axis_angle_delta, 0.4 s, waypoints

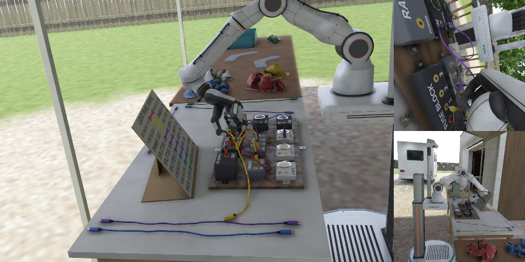R 528 200 78, -11 61 -79, -98 -18 0, 0, tips 25 52 155, 26 79 156, 9 65 88, -14 61 79, -31 59 72. Base. Camera 318 1668 687, 21 -91 -36, -98 -18 -11

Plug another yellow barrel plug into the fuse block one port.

position: -0.5 0.7 -0.9; rotation: 0.89 0.44 -0.15 0.3; thumb: 0.1 0.5 -0.2; index: 0.0 -0.4 -0.2; middle: 0.0 0.0 0.0; ring: 0.0 0.0 0.0; little: 0.1 0.0 0.1
